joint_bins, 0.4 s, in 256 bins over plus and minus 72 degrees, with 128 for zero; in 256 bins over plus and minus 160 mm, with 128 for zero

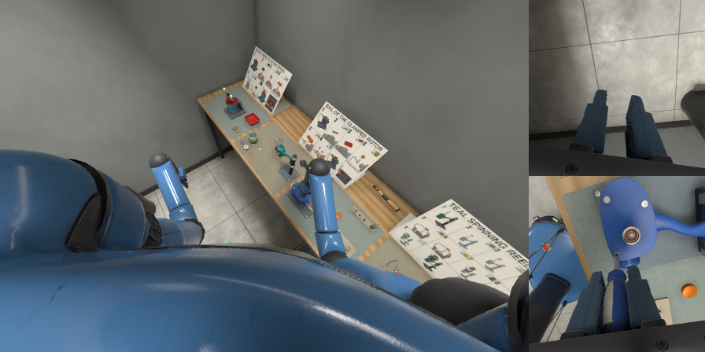R joints -16 6 102 0 -108 154, 452 -106 175, 0 0 -100, 67 -74 0, 24. L joints 43 9 91 0 -99 -13, 381 496 132, 0 0 -100, -50 86 0, 23. Torso joints 830. Base. Camera 93 14 936, 47 10 -88, 21 -98 0

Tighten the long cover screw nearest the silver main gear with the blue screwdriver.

128 128 130 128 126 106 0 128 128 128 128 128 128 63 128 128 128 128
